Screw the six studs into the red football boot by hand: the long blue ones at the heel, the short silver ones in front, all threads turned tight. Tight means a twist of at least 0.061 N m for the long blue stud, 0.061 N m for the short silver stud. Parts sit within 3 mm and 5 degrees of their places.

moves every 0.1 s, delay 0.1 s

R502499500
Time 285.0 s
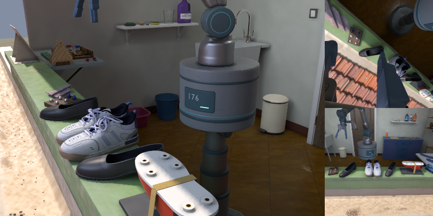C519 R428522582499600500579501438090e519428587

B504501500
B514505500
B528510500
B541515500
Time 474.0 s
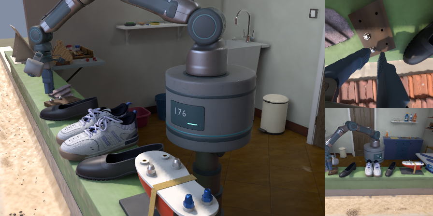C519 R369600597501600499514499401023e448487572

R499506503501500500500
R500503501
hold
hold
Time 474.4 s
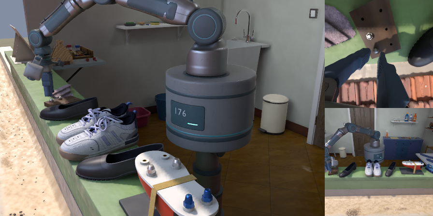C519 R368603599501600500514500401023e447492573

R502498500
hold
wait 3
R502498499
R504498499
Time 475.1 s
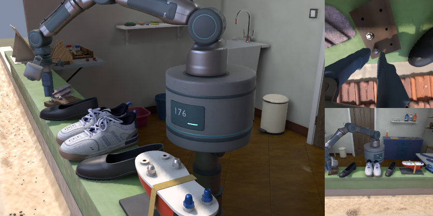C519 R368603599501600500514500401023e447492573

hold
hold
hold
hold
hold
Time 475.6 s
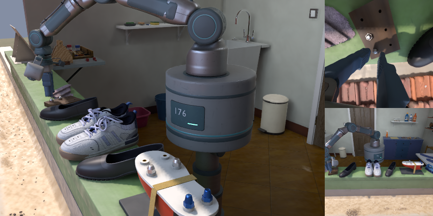C519 R368603598501600500514500401023e447491573

hold
R502504500
R503509500500499501500
R503512500
R502511500
R501509501500500500500
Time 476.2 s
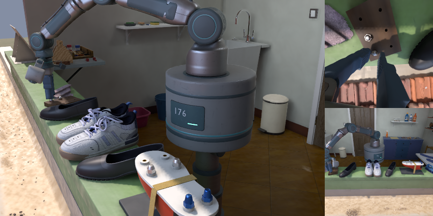C519 R369606598500600500515500401023e446492573

R501507501500500500494
R502504502
R502502502
R502501502
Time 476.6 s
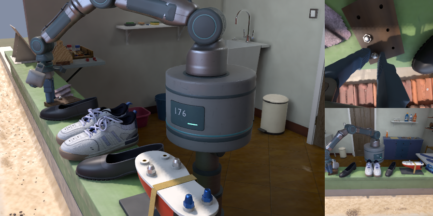C519 R368610599500600500515500401021e446495574

hold
R501500500
R501500500500500500493
hold
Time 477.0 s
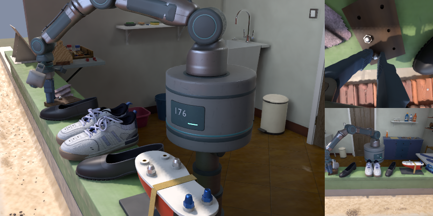C519 R368610599500600500515500401013e445496574

hold
hold
R501497500500500500497
R501492500
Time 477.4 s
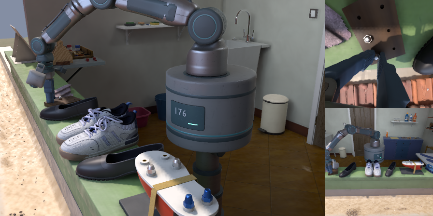C519 R368610599500600500515500401012e445496574

R502483500
R504474498500499500500
R510468490500494500500
R517465479500488500500
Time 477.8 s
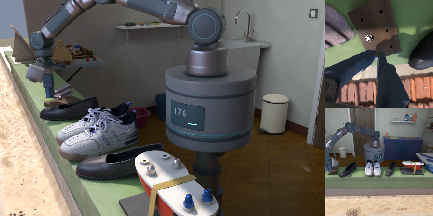C519 R369603598500600500516500401012e447492573

R526467465500483500500
R534471455500479500500
R539476450500474500500
R541480449499470499500
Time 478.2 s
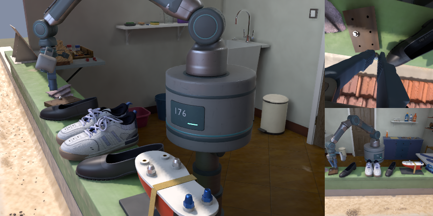C519 R382590580499600501547501412012e456467562

R541484448499467499500
R540486448499467499500
R540487448499467499500
R540488448499467499500
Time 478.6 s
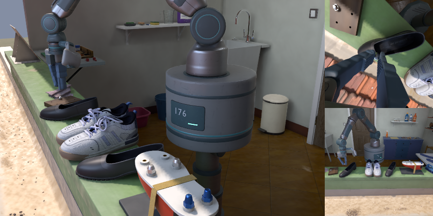C519 R397585561499600500579501438012e464455554

R540489448499467499500
R540490448500467499500
R540491448500467499500
R540492447499467499500
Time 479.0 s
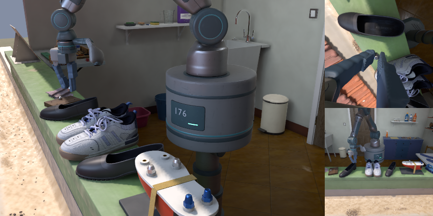C519 R413581539499600501598501482012e474445542

R540492448499466499500
R539493448499466499500
R538493448499467499500
R538494447499467499500
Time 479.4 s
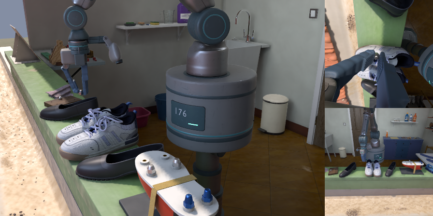C519 R431578514500600501593500536012e486438529

R538494447499467499500
R538494447499467499500
R537495447499467499500
R537495446499467500500
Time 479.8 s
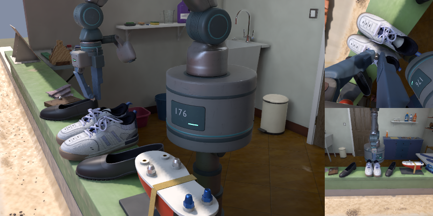C519 R444576494500600501570500571012e493435521

R537496446499467500500
R538496446499467499500
R537496445499467499500
R536496445499467499500
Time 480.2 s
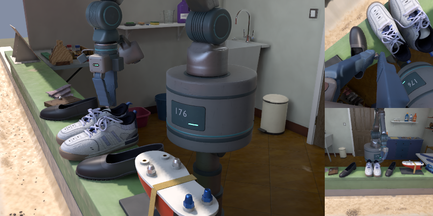C519 R460574472500600501529499596012e502434511

R536497445499466499500
R537497444499466499500
R537497444499467499500
R537498444499468499500
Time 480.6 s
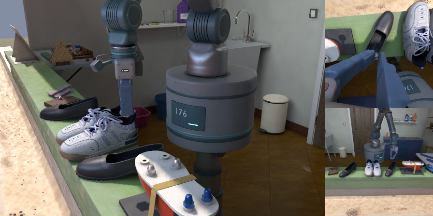C519 R475573448500600501481499598012e509436501

R537499444499472499500
R536499445499477500500
R532498451499482500500
R527499460499485499500
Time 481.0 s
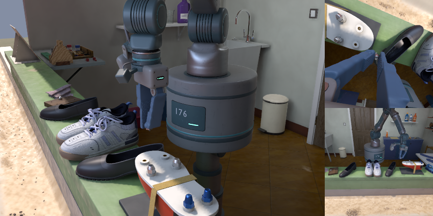C519 R490573425499600501445499584012e515441489

R519499470499488499500
R513500479499492499500
R509500487499495499500
R505499493
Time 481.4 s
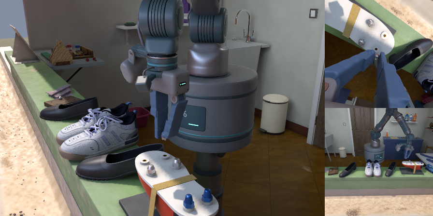C519 R498573413500600501432500574012e520446481

R502499497499499500500
hold
hold
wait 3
R499499503
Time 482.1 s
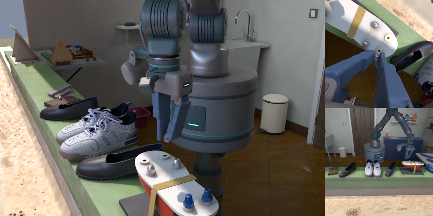C519 R498573412500600500432500573012e520446480

hold
hold
hold
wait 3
R498504503501500501500
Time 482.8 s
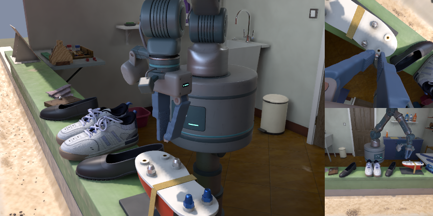C519 R498573412500600500432500573012e520446480

R496509504502500501500
R497513503503500502500
R498513502503500502500
R500512502
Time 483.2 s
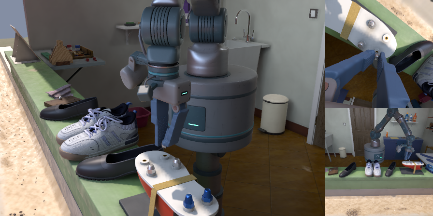C519 R497578413498600504432496573012e519450477

R499508502
R499505503
R500503502
R500502501
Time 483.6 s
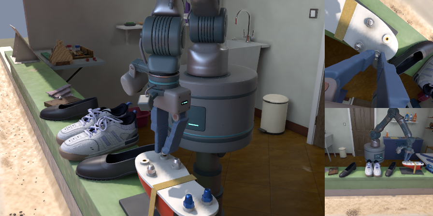C519 R497581413498600504432495573012e519451476

R500501501
hold
hold
R501499501499512500500
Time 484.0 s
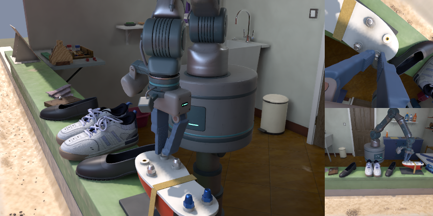C519 R497582413497600505432495573012e519451475

R502499502499526500500
R503499502499542500500
R504499502498553500500
R504499501498558501500
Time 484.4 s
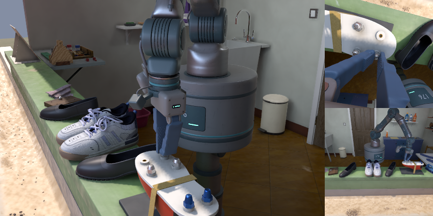C519 R498582413500600504481496598012e518451475

R504499500498559501500
R504499499498559501500
R503499499498559501500
R502499498498559501500
